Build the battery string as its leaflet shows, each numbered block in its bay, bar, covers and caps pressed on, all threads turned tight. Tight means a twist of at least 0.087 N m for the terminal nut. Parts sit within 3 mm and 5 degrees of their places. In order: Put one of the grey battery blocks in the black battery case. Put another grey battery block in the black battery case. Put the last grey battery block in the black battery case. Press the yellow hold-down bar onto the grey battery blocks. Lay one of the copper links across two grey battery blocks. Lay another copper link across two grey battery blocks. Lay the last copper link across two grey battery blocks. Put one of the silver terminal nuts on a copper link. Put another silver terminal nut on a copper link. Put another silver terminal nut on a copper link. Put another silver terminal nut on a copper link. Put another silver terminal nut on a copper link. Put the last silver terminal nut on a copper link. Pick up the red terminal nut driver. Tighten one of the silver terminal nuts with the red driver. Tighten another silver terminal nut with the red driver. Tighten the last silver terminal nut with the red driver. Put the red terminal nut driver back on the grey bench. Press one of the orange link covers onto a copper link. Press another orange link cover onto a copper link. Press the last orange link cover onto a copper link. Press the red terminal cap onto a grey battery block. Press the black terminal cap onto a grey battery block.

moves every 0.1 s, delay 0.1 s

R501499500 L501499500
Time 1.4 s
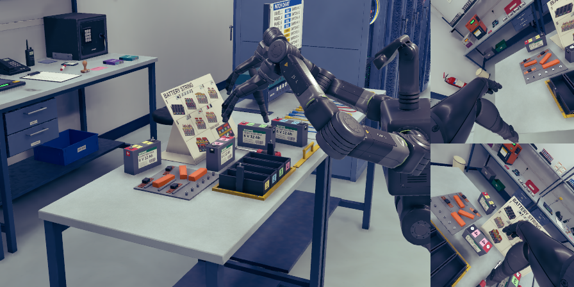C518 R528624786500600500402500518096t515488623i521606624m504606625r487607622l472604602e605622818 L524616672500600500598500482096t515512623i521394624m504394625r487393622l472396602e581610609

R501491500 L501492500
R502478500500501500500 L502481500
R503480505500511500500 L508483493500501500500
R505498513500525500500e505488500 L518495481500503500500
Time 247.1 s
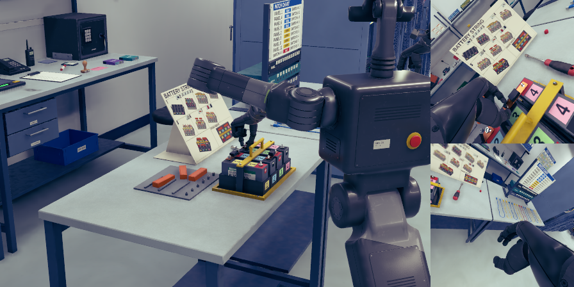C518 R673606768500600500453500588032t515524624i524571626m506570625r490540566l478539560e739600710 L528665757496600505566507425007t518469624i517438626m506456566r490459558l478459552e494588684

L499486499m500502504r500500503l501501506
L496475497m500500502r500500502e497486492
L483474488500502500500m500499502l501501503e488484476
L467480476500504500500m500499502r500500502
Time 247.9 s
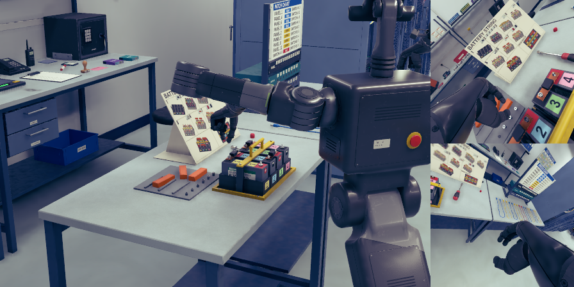C518 R673606768500600500453500588032t515524624i524571626m506570625r490540566l478539560e739600709 L508656743496600506560507421007t515469624i516438626m506457574r490460565l478461559e483586660

L465545475500503500500
Re500499500 L469546479500503500500e494528470
L476539483500503500500e497522478
L483526488e500512486
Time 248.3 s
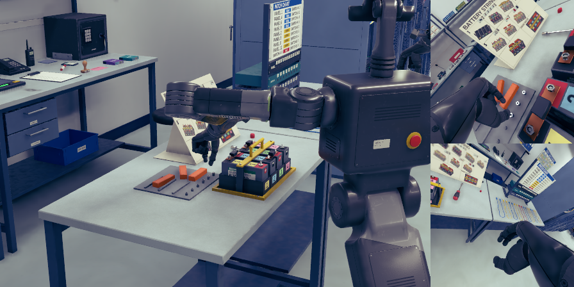C518 R673606768500600500453500588032t515524624i524571626m506570625r490540566l478539560e739600709 L493675733496600505556506417007t515469624i516438626m506456575r490460566l478461559e478596644

L492512494e500506494
hold
hold
hold
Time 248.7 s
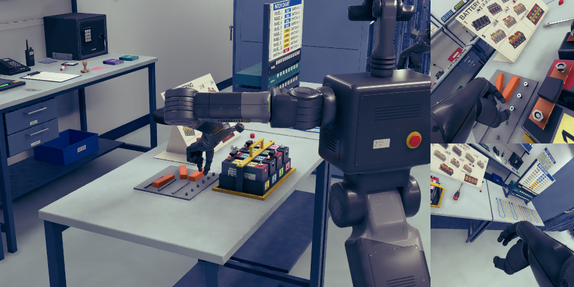C518 R673606768500600501453500588032t515524624i524571626m506570625r490540566l478539560e739599709 L490680731496600506555507417007t515469624i516438626m506456575r490460566l478461559e478600641

hold
hold
L500499501
hold
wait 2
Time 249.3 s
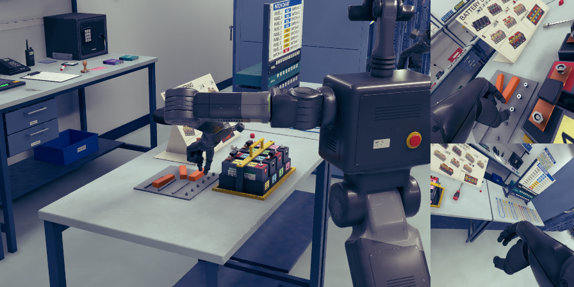C518 R673606768500600500453500588032t515524624i524571626m506570625r490540566l478539560e739599709 L490679731496600506555507417007t515469624i516438626m506456575r490460566l478461559e478600641

hold
L500500500
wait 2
L500499500
L500502500t499502500i499498500
L500508501
L500513501
L501515500
